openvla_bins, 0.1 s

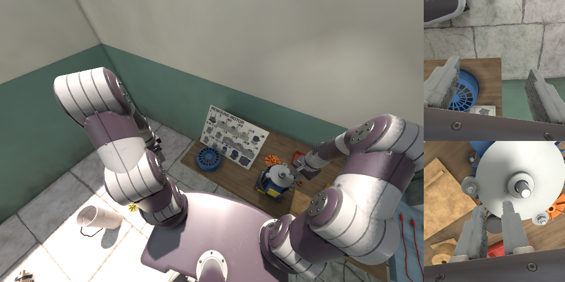R 411 171 700, 0 57 82, -58 -67 47, 22. L -274 67 704, 0 57 82, -72 -57 39, 80. Base. Camera 914, 0 -57 -82

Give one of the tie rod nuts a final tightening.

128 125 130 128 107 97 59 128 128 128 128 128 128 217 128 128 128
